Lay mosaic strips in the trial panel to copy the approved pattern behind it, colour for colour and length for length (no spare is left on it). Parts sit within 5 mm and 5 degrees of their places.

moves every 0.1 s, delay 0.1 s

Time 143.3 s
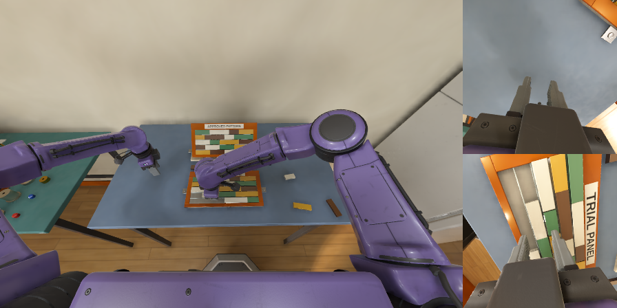C552 R486654320499599514506486599040e556557307 L417651346500600500532500405031e382559279 E500552

R572492492497521502500e562480490 L524502507500506500500
R573494492497521502500e563483486 L524502507500506500500
R574496492497522502500e564485481 L523502507500506499500
R574498492497522502500e564489477 L523502507500506499500
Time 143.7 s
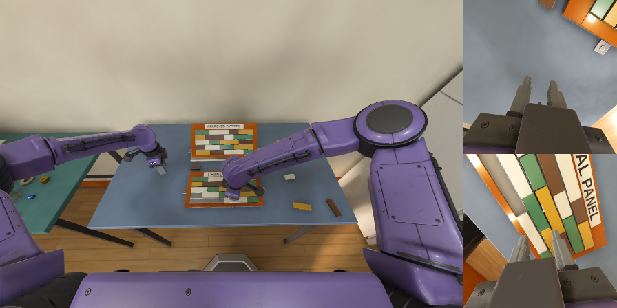C552 R508652318500599512528489595040e575551305 L424652349499600500526500403031e386558284 E500552

R574499492497522502500e564492472 L523502507500506500500
R574500492497522502500e564496467 L523502508500506500500
R574500492497521501500e564499462 L523502508500506500500
R575501492497521501500e563502456 L523502508500506500500
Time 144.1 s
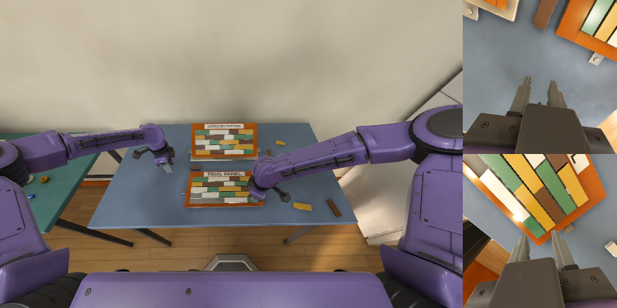C552 R530651316499600509549492587040e595548297 L431652351500600500520500402031e390558288 E500552

R574502492497521501500e561507451 L523502507501506500500
R574502492498522501500e557512446 L523502507501506500500
R574503492498522501500e555516440 L523503507500506500500
R574503492497522500500e551522436 L523502507500506500500
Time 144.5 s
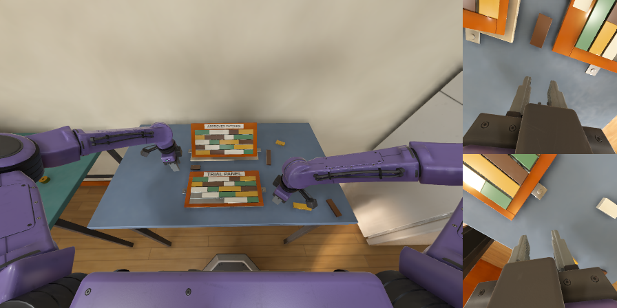C552 R553651314499600507567495574040e614549282 L438653353500600500513500401031e395559292 E500552

R575504492497521500500e546531431 L523503507500506500500
R575504492497521500500e542543424 L522503508500506500500
R574504492497521500500e535565418 L523503507500507500500
R567505492497520500500e523589417 L521502507500506500500
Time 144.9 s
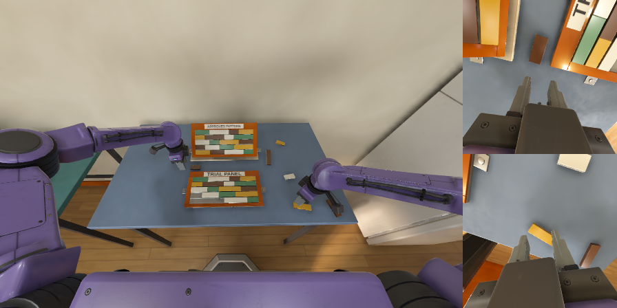C552 R576652311500600505582498557040e630557261 L445654355499600500507500400031e400560296 E500552

R561506492497518500500e508594426 L520502506500505499500
R558507492497517500500e496581438 L519502506500505499500
R560507492497518499500e490559451 L518503507501505499500
R558507492497517499500e489539463 L516504506501505500500
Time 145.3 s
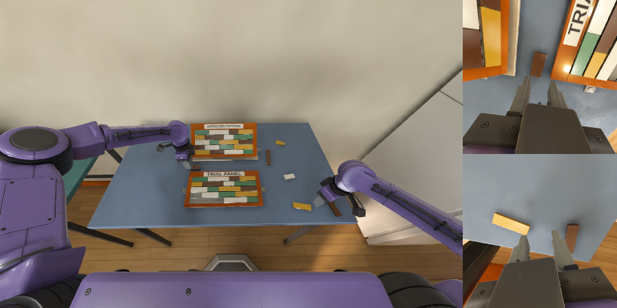C552 R594653310499600503592500540040e634584237 L451655358500600500501500400031e404561299 E500552

R551508493498515498500e491524474 L514504505501504500500
R538507495498511499500e494514484 L511503503500503500500
R524505497e497506492
R512503498499503499500
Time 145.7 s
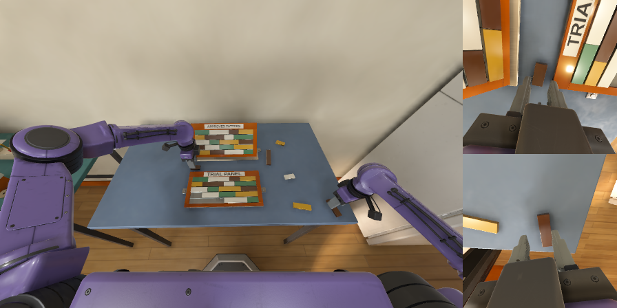C552 R609656308499600501597501525040e631595227 L455656359500600500497500400031e408562301 E500552

hold
hold
hold
hold
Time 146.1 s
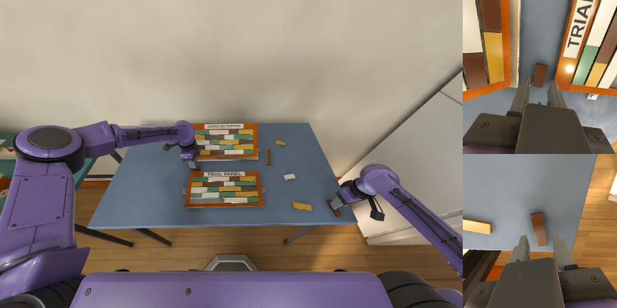C552 R611656307500600500597500524040e631595226 L456656359500600500496500400031e409562302 E500552

R500506500
R499512501500501500500
R499517501
R500518500
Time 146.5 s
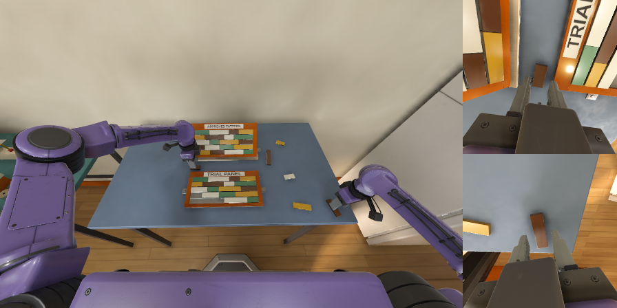C552 R611658308500600500597500524040e631595226 L456656359500600500496500400031e408562302 E500552

R500516500
R500512500 L500500500
R500508500
R500506500
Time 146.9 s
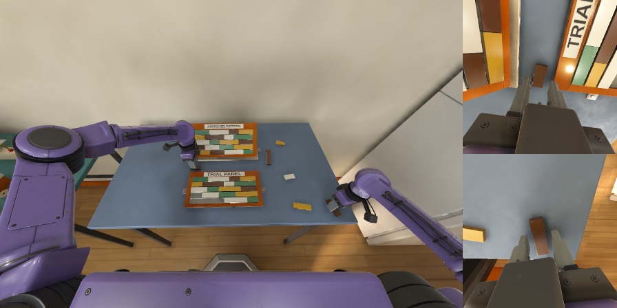C552 R611663308500600500597500523040e631595227 L456656359500600500496500400031e408562302 E500552

Re499504499
hold
hold
hold
